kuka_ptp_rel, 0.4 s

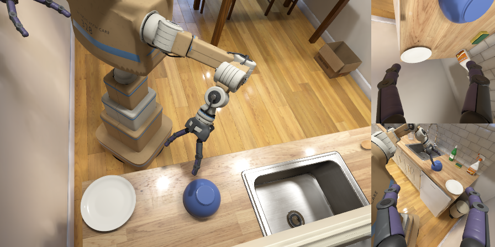R joints 109 38 -59 122 -48 21 -160, 281 13 1344, 2 90 -43, 99 5 14, 126, tips 0 -74 146, 0 74 147. L joints -58 65 90 124 -76 1 -15, 328 542 1111, 71 -4 -70, 31 92 25, 126, tips 0 75 146, 0 -74 147. Torso joints 560. Camera 571 613 1788, -47 -16 -87, -52 85 12

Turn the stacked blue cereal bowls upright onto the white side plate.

R: PTP_REL {A1 0.25, A2 -0.12, A3 0.07, A4 -0.25, A5 -0.10, A6 0.18, A7 0.10}
L: PTP_REL {A1 3.82, A2 -6.68, A3 -5.09, A4 -9.57, A5 4.33, A6 0.38, A7 -7.55}
SET_torso({t1 -1.7})
